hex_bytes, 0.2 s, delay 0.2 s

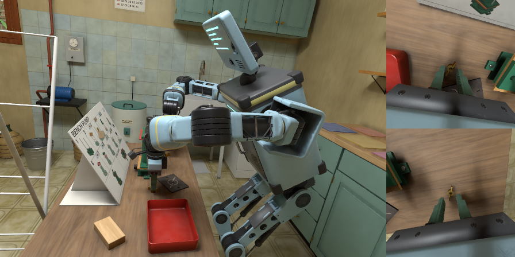R -81 480 1100, 0 100 0, -15 0 99, 28. L -98 504 775, 0 100 1, -14 -1 99, 28. Base. Camera 537, 4 32 95, 99 -11 0

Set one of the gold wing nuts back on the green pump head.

800800800800800800BE98017FA85D800800800FFF800800800
